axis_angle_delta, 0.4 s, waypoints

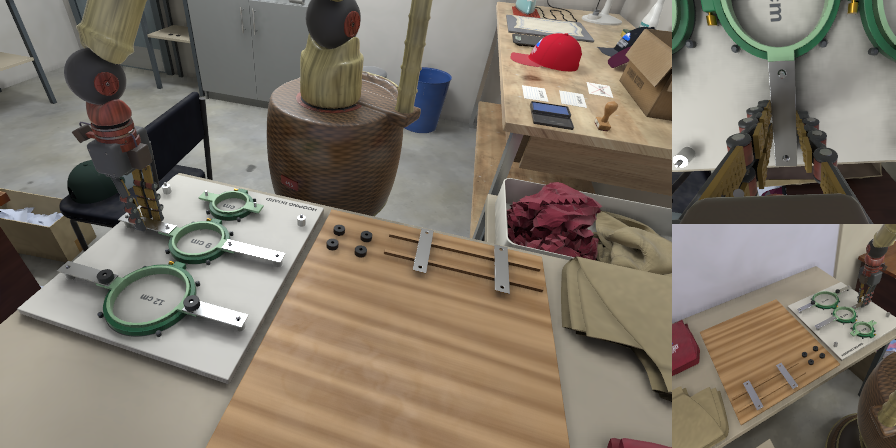R 572 -45 54, 0 0 -100, 94 34 0, 25. Base. Camera 832 615 559, -62 -45 -64, -61 79 4

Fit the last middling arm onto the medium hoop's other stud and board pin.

position: 0.0 0.0 0.0; rotation: -0.43 -0.90 0.01 0.4; gripper: 3.8
base: 0.0 0.0 0.0
